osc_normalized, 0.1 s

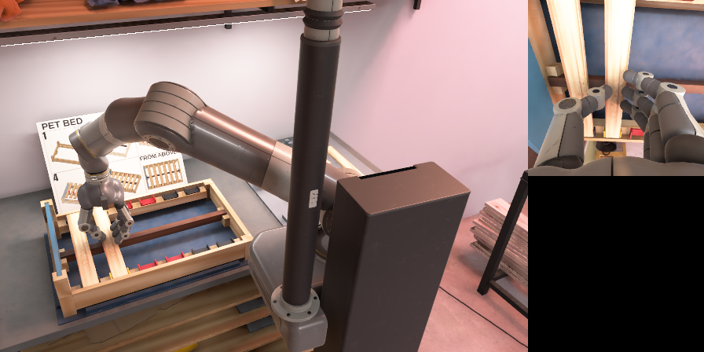R 467 465 91, -1 1 -100, 10 -100 -1, 15, tips 0 -18 175, 30 20 177, 0 20 178, -30 20 178. Base. Camera -590 444 919, 78 -32 -54, -36 -93 3

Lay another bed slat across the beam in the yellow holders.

[0.000, 0.000, 0.000, 0.000, 0.000, 0.000, 0.72, 0.000, -0.037, 0.007, 0.000, 0.013, 0.000, 0.000, 0.013, 0.000, 0.000, 0.013, 0.000, 0.000, 0.000, 0.000]
